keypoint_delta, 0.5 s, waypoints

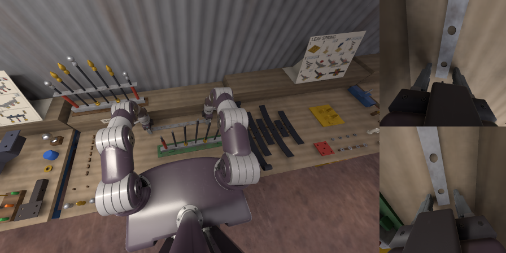R 137 893 554, 0 100 -1, -18 1 98, 53. L -310 894 470, -1 100 0, 19 0 -98, 53. Base. Camera 906, 0 88 48, 100 0 0

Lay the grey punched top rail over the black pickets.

R500500500490501552510499448 L500499500491501549510501450 B501500500
